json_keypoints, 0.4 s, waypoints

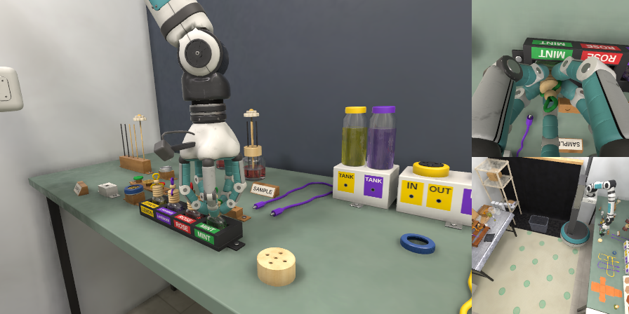R 354 -411 65, -1 0 -100, 76 65 -1, 16, tips 0 -16 145, 16 -5 145, 10 13 146, -9 13 145, -15 -5 145. Base. Camera 50 -743 249, 72 66 -21, 66 -75 -5
{"arm": {"points": [354.5, -410.3, 184.6, 340.1, -422.6, 64.7, 367.7, -399.0, 64.5], "thumb": [0.0, -16.4, 145.2], "index": [15.7, -5.4, 144.9], "middle": [9.6, 13.0, 145.5], "ring": [-9.5, 12.9, 145.2], "little": [-15.3, -5.1, 145.1]}, "base": [0.0, 0.0, 0.000]}

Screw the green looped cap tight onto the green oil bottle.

{"arm": {"points": [354.5, -410.4, 184.7, 345.8, -417.8, 64.8, 362.0, -403.9, 64.7], "thumb": [0.0, -0.8, 135.3], "index": [-5.7, 2.0, 130.2], "middle": [-4.7, -6.9, 129.6], "ring": [3.9, -5.9, 130.1], "little": [7.3, 2.7, 130.3]}}
